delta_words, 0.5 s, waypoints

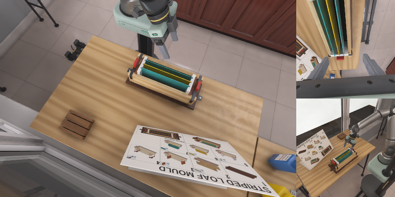R 90 458 368, 40 90 -18, 40 1 92, 80. Base. Camera 701, 1 94 33, 100 -1 0

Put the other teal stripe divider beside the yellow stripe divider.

done
